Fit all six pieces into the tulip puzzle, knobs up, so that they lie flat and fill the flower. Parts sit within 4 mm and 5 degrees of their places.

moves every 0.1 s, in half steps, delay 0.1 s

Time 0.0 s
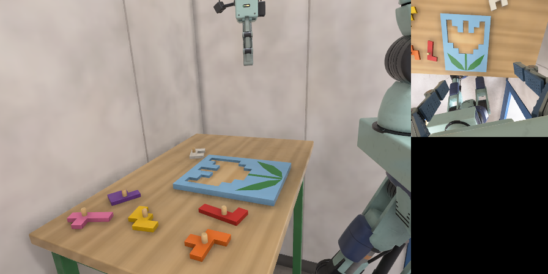C517 R534508456500600500515500599138e598421399

hold
B503502495
B509507482
B518513464
B527518450
B532522440
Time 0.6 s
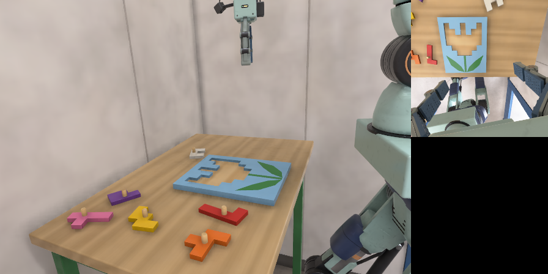C517 R534508459500600500523500597138e594421398

B534524435
B533522438
B528519447
B521515459
B512509476
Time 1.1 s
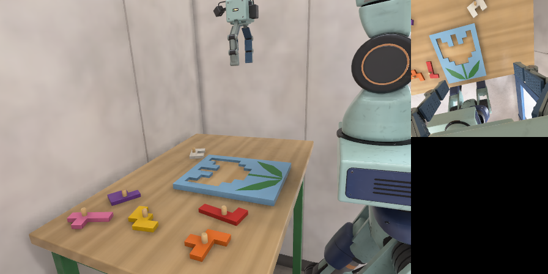C517 R531508469500600499544500590138e577421395

hold
hold
hold
hold
hold
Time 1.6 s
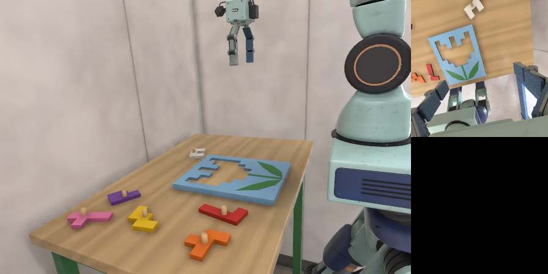C517 R532508470500600500546500589138e574421395

hold
R496506489500496500460
R490516475500490500460
R484528456500482500460
R479540440500476500460
R474546427500472500460
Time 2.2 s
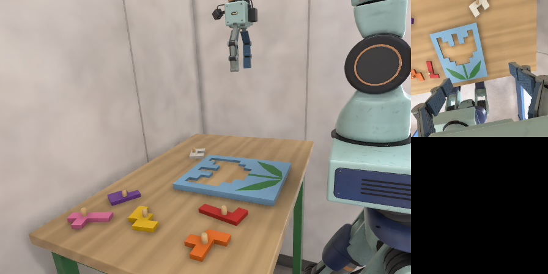C517 R530512464500600499539500592117e576420394

R471552417500468500460
R470554416500468500460
R470556416498468501460
R470556416498466501472
R470554416500466500500
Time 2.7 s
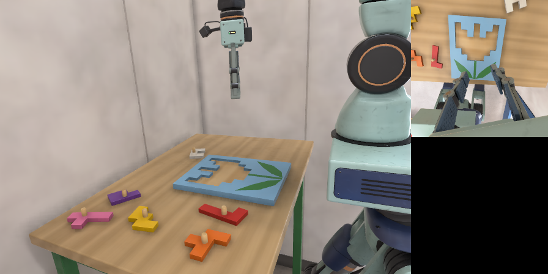C517 R523525445501600500514500599052e580419389

R470556411500466500500
R470554416498468501500
R470556416498468501500
R469556414498466501500
R470556411498466501500
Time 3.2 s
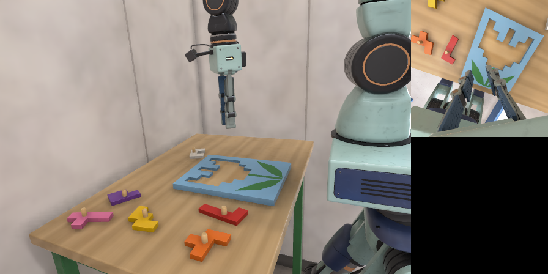C517 R514542420501600500479500598032e576420388

R471556413498466501500
R470554416498468501500
R470554416498468501500
R469556414498466501500
R469556414498466501500
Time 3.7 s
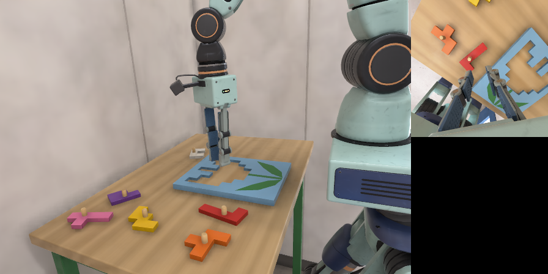C517 R506555398501600501452500588032e562422387

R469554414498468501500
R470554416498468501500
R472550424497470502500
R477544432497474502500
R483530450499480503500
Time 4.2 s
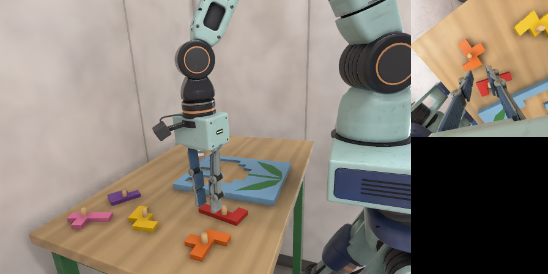C517 R497572373501600501425501566032e544429382

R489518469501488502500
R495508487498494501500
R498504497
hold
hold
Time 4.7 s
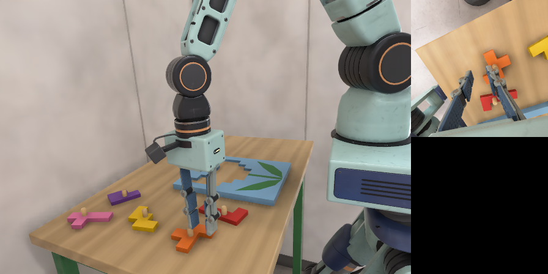C517 R494577366501600500418500558032e538432379

hold
hold
R500490500
R500478500
R501464502
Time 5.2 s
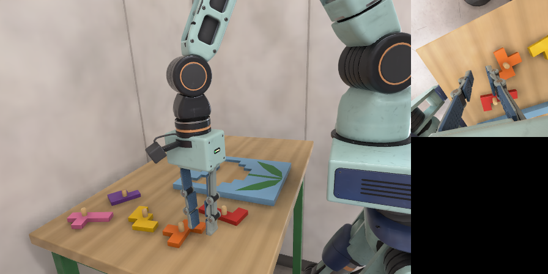C517 R494576366500600500418500558032e539432379

R498450501
R500438500
R500434500
R500438500
R500446500
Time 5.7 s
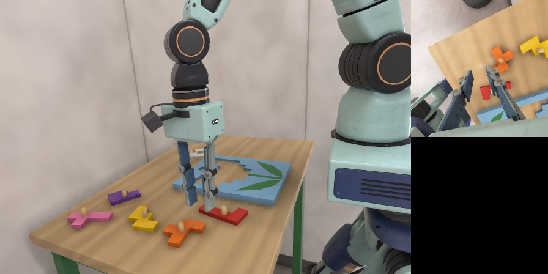C517 R494564366500600500419500558032e550426381

R500458500
R500476500
R498490501
hold
R500500500
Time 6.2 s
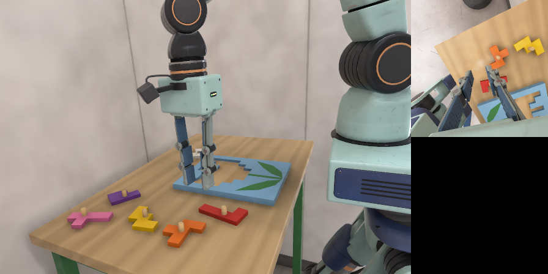C517 R494553366500600500419500558032e557424382

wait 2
R497506502
R492514507
R485528513500498500500
R479538516500496500500
R475546521500496500500
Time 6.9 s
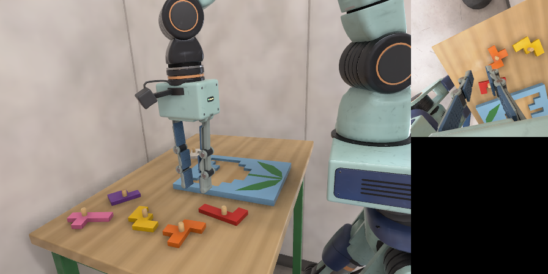C517 R493556367501600500418501557032e553425382

R475550524501496502500e451522498
R473552525501494502500e450526497
R474550522e449528504
R475548521500496500500
R479542519500496500500
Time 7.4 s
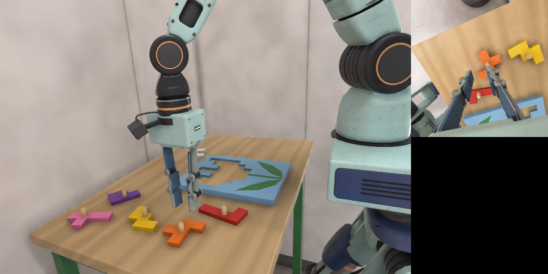C517 R485570373501600500416501554032e539431383

R485532513
R491518508501498502500
hold
R498502501
hold
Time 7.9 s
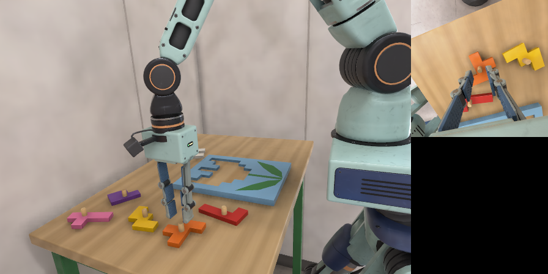C517 R482577377501600500414501552032e532436384

hold
R500508500
R500516500
R500522500
R500526500
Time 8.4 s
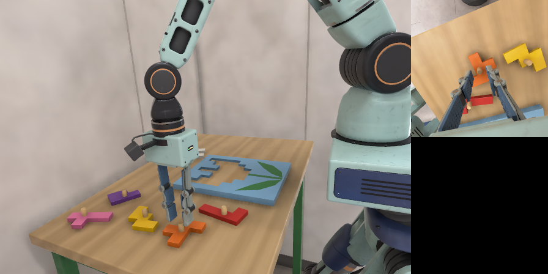C517 R482579377501600500414500552032e531437384

R500526500
R500520500500500500475
R500514500
R500508500
hold
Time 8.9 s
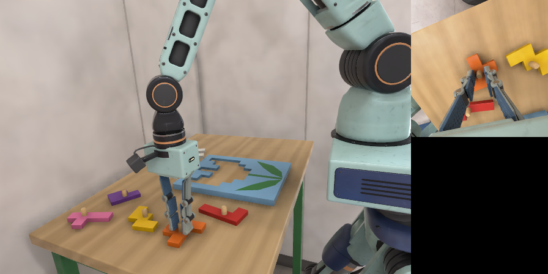C517 R482585377501600500414500552017e527440384

hold
hold
hold
R500492500
R501482502500504500500
R505470509500516500500
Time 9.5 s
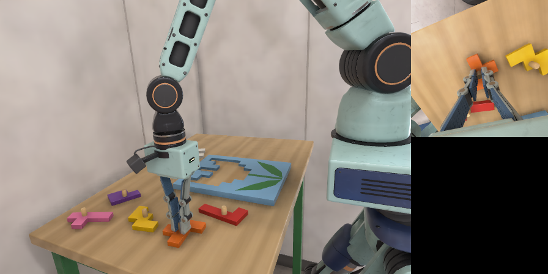C517 R482584377501600500414500552011e527440384

R508462518500530500500
R512454530500546500500
R516454539500560500500
R518460543500570500500
R520470546499574498500
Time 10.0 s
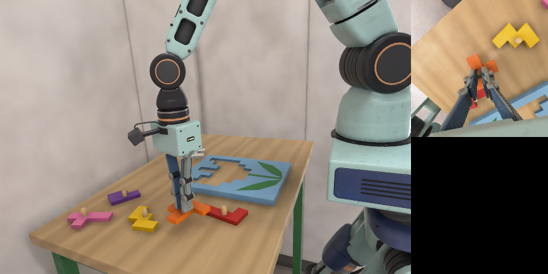C517 R484574383500600500437500578011e536433384

R520484546499576498500
R521494548502578499500
R520500546502576499500
R520500546500578500500
R519500549500576500500
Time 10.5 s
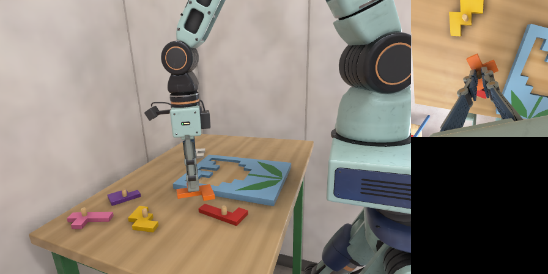C517 R489569394500600500498500600011e542430385

R520500551502578499500
R521500548502576499500
R520500546500576500500
R521500548500578500500
R521500548502576499500
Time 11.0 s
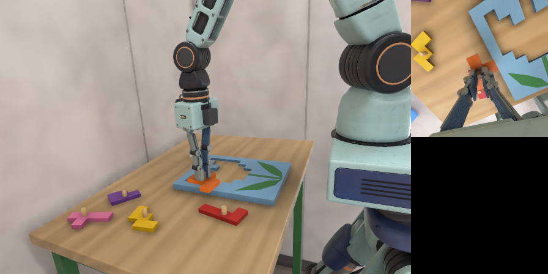C517 R495569409500600500572500570011e543429386

R520500546502576499500e493504495
R520500546500576500500e490506494
R521502548500576500500e490506499
R521502548502576499500
R520510546502576499500
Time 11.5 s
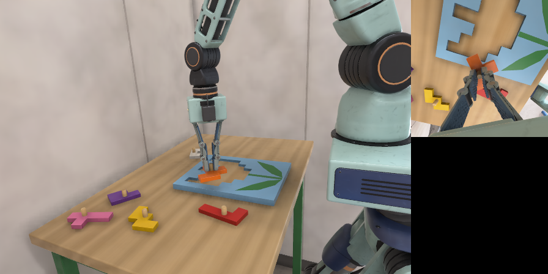C517 R501569422500600499600500504011e541430386

R518520543502570499500
R515530538500558500500
R512534528501544502500
R507528517503528501500
R504518507502512499500
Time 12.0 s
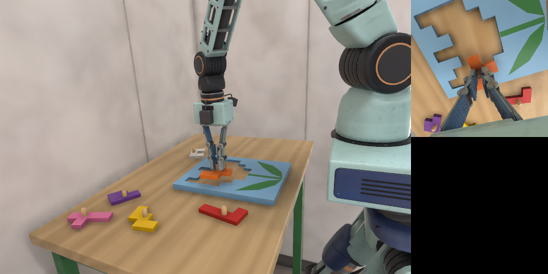C517 R505576432500600500584500446011e534435389

R501508502500504500500
hold
hold
hold
R500504500
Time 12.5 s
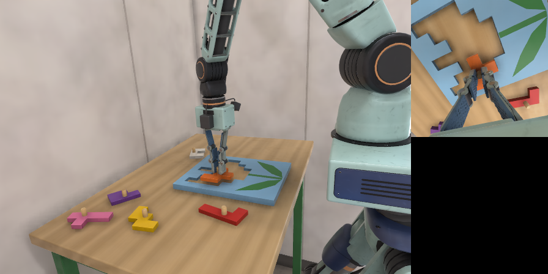C517 R506578433500600500581500441011e532436390

R500508500498500501500
R500508500
R501508502
R500508500
R500510500
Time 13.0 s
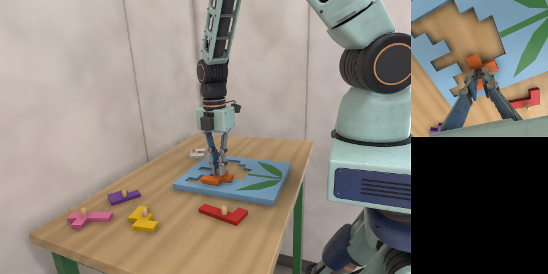C517 R506580433500600499581500441011e531437391

R501508497
R501508495
R502506496
R501506497
hold
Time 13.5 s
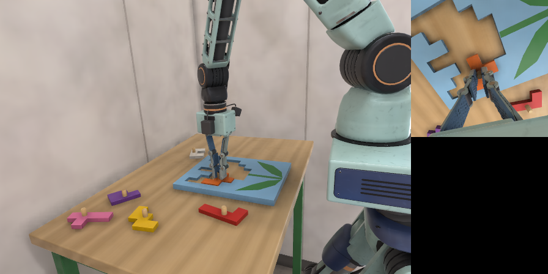C517 R506582433500600500581500441011e530438392

hold
R499502498500500500514
R499502498500500500510
hold
hold
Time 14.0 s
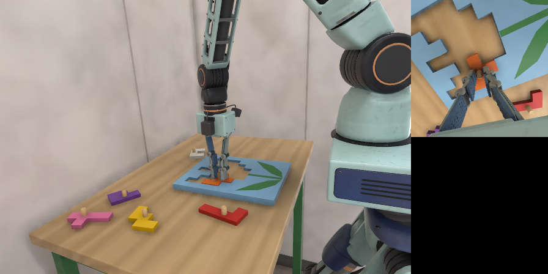C517 R506582432500600500581500441019e530438392

hold
hold
hold
hold
hold
R500494500
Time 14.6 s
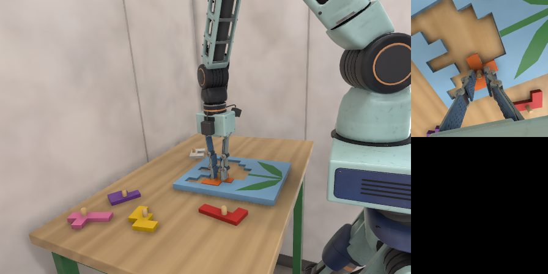C517 R506582432500600500581500441021e530438392

R500484500
R501472497
R501464490500498500510
R499462470
R499464445500496500500
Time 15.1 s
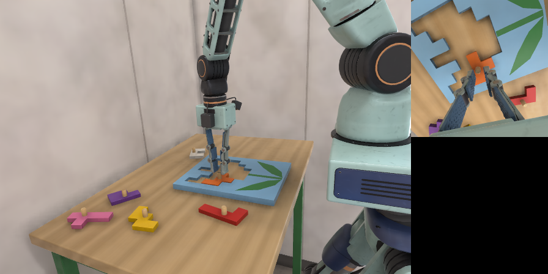C517 R506576431500600500581500442025e534435389

R500476424500494500500
R500488408499492498500
R499498399499492498500
R500506396499492498500
R502516404500492500500
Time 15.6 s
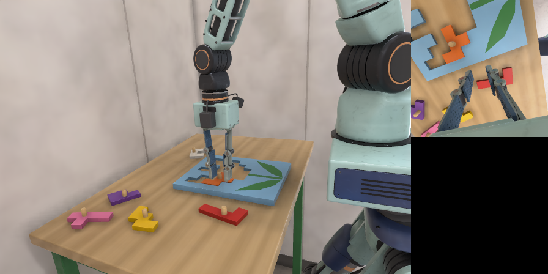C517 R506572407500600500585500447032e544429377

R502524416500492500500
R501524437
R499516462497496499500
R499508482
R500502496
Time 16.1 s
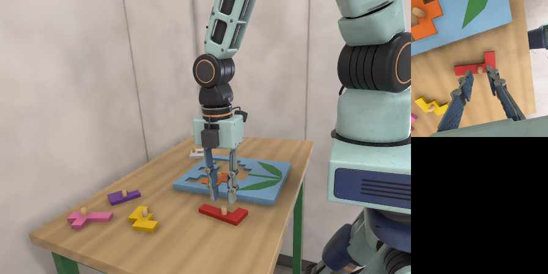C517 R506577390501600500588499452032e544430368

hold
hold
R500508500
R500516500
R500524500
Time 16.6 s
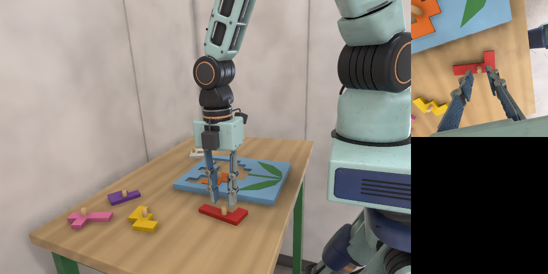C517 R506578390501600500588499452032e543431369

R500526500
R500524500
R500520500501500502475
R500514500
R500508500
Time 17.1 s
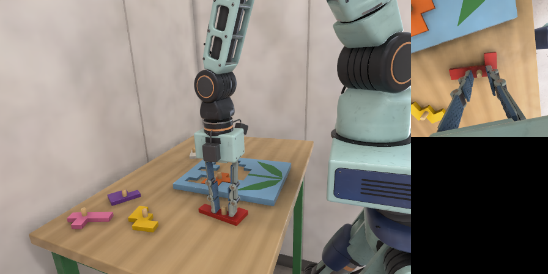C517 R506584390500600500588500452029e537434370

R500502500
hold
hold
hold
hold
R500492500
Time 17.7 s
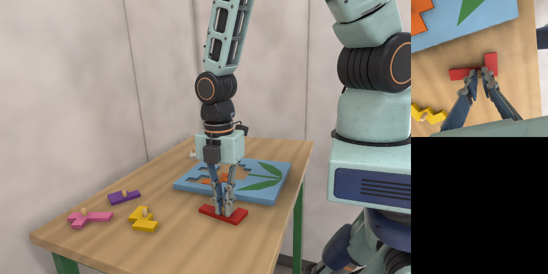C517 R506585390500600500588500452011e536435370

R500482504
R500470521500498500500
R500460544500496500500
R499454567499494498500
R501456585499492498500
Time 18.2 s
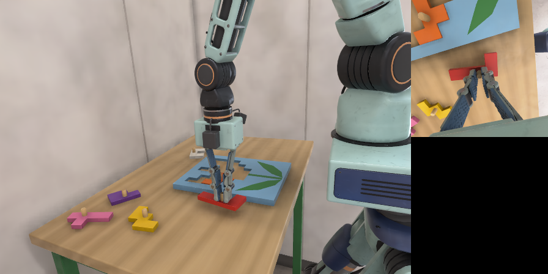C517 R506577396500600500589500454011e541431372

R499462602502492499500
R500472608502490499500
R500484608502490499500
R500496608503490501500
R501510606503490501500
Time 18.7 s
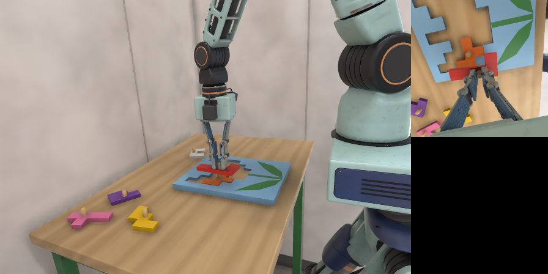C517 R507569425500600499592499462011e543430384

R500522599503490501500e456530551
R499532582500492500500
R499534563500494500500
R501528538
R501518518
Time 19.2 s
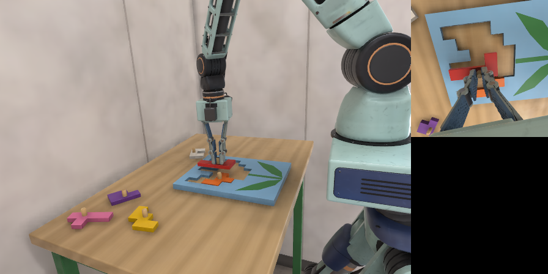C517 R507576447501600499595499469011e532437398

R500508504
hold
R499500498
hold
hold
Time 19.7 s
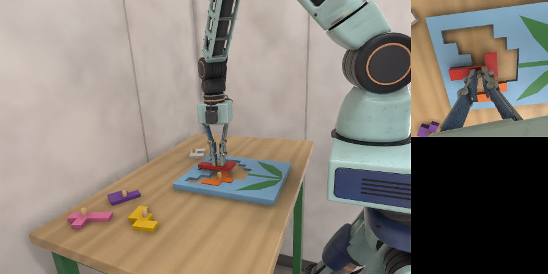C517 R507578448500600500595500469011e531439401

R500502500
R498506501
R498508501
R500508500
R502510499501498502500
R501510497
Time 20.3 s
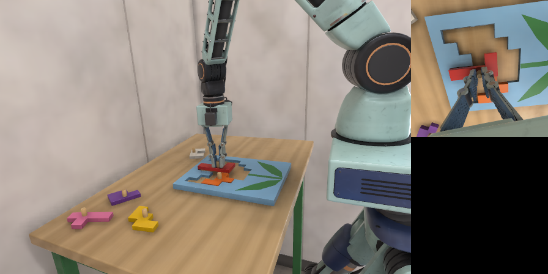C517 R506580448500600500595500469011e530440401

R498508501500500500500
R497508502
R497508502
R500506500
R500502500
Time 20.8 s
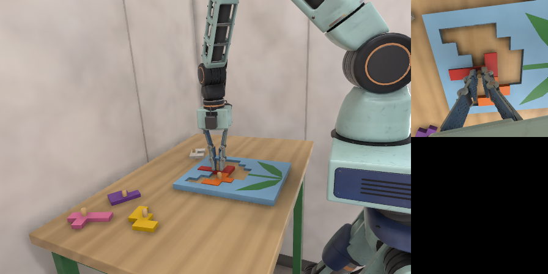C517 R506582448500600500595500470011e529441402

hold
hold
R500502500500500500514
R500502500500500500510
hold
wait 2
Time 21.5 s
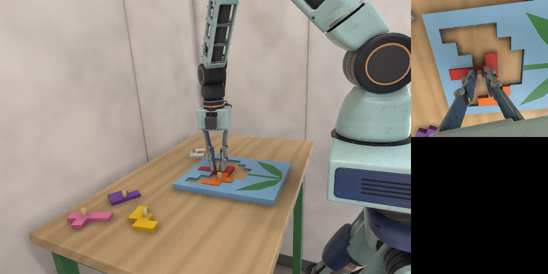C517 R506582448500600500595500470021e528441403

hold
R502494499
R502486499
R499472498
R493464492500500500510
R480460477500502500500
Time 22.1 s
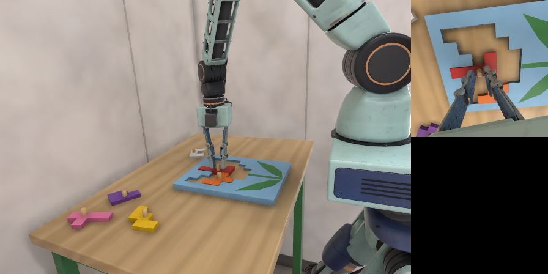C517 R506580448500600500595500470021e530439401

R467464463
R453476446500504500500
R444488435500506500500
R438494428499506498500
R434498425499504498500
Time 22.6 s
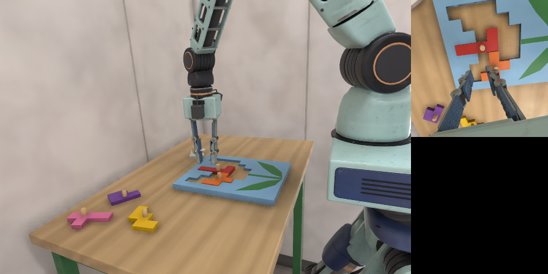C517 R498571439500600500594500467032e532436390

R433500423500504500500
R437500426501506502500
R436500424498506501500
R436502424498506501500
R434504425498506501500
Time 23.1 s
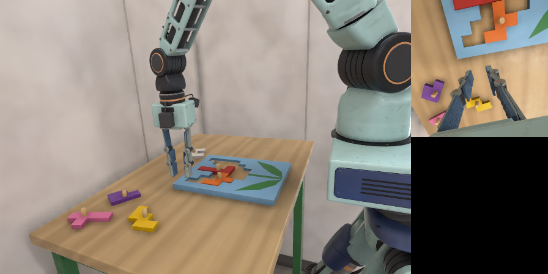C517 R478571416501600500592500462032e527440377

R436508424498504501500
R442516432500504500500
R450524441500504500500e475536464
R463524456498504501500e480530473
R476518475
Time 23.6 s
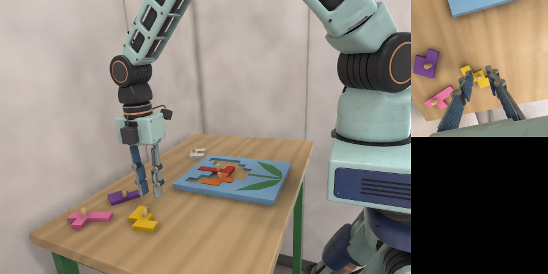C517 R461574397501600500590499457032e521448366

R489508488
hold
hold
hold
R501508502
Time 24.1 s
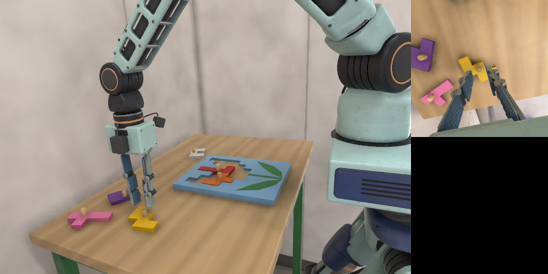C517 R458577393501600500590499456032e519451364

R501516502
R499524503
R498526501
R500526500
R502522499501500502475
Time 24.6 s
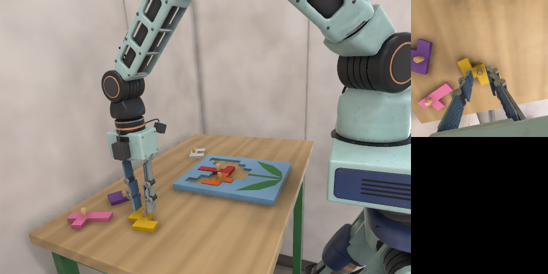C517 R458581394501600500590499456032e517453365

R502514499
R500506500500500500500
hold
hold
hold
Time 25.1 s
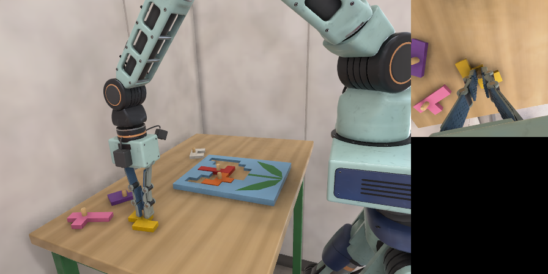C517 R458585394500600500590500456012e515455365

hold
hold
R500494500
R502484503500498500500
R512470514500486500500
R523460528500474500500
